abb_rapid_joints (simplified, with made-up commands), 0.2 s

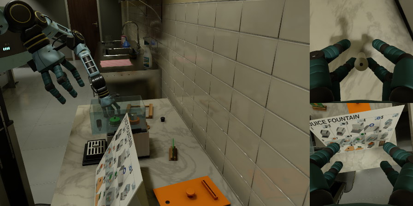R joints 89 79 -80 128 -102 75 -49, 472 -270 1209, 45 9 -89, 17 -99 -1, 69, tips 19 -42 131, 19 43 131, -19 43 131, -19 -43 131. L joints 34 67 -84 101 -147 34 -40, 403 313 843, 36 -8 -93, -21 -98 0, 34, tips 19 25 131, 19 -25 131, -19 -15 132, -19 15 132. Torso joints 874. Base. Camera 782 -868 1423, -11 92 -38, 99 12 -1
T_ROB_R: MoveAbsJ [88.9,78.7,-80.1,127.9,-102.3,75.5,-49.1], v10, fine, tool0;
T_ROB_R: g_MoveTo 68.6;
T_ROB_R: Set_thumb [18.6,-42.2,131.0];
T_ROB_R: Set_index [18.6,42.6,130.9];
T_ROB_R: Set_middle [-18.6,42.5,131.3];
T_ROB_R: Set_ring [-18.6,-42.7,131.2];
T_ROB_L: MoveAbsJ [34.0,66.8,-84.5,100.8,-147.4,34.4,-40.0], v10, fine, tool0;
T_ROB_L: g_MoveTo 33.8;
T_ROB_L: Set_thumb [19.0,24.8,131.2];
T_ROB_L: Set_index [18.6,-25.1,131.1];
T_ROB_L: Set_middle [-18.6,-14.6,132.4];
T_ROB_L: Set_ring [-18.6,15.0,132.4];
Set_torso [873.5];
Set_base [0.0,0.0,0.0];

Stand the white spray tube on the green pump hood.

T_ROB_R: MoveAbsJ [88.9,78.8,-80.1,128.0,-102.3,75.5,-49.1], v10, fine, tool0;
T_ROB_R: g_MoveTo 68.5;
T_ROB_R: Set_thumb [18.6,-42.0,131.0];
T_ROB_R: Set_index [18.6,42.7,130.9];
T_ROB_R: Set_middle [-18.6,43.2,131.1];
T_ROB_R: Set_ring [-18.6,-43.1,131.1];
T_ROB_L: MoveAbsJ [37.2,73.7,-82.6,111.9,-143.3,40.2,-41.4], v300, fine, tool0;
T_ROB_L: g_MoveTo 34.0;
T_ROB_L: Set_thumb [19.0,25.0,131.2];
T_ROB_L: Set_index [18.6,-25.5,131.1];
T_ROB_L: Set_middle [-18.6,-0.2,126.8];
T_ROB_L: Set_ring [-18.6,0.4,126.7];
Set_base [0.2,0.1,0.0];
